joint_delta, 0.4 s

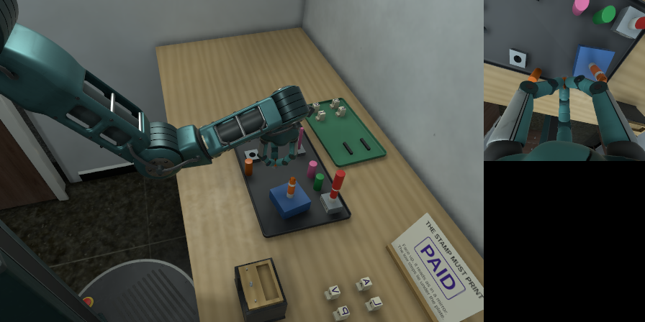R joints 31 26 85 40 -101 111, 502 -170 120, 0 0 -100, -64 -77 0, 3, tips 0 -10 151, 9 5 151, -8 5 152. Torso joints 724. Base. Camera 52 -531 757, 45 49 -75, 73 -69 -1

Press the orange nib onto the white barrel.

R549517536472526614513t500520488i474485479m526485479 B500500500
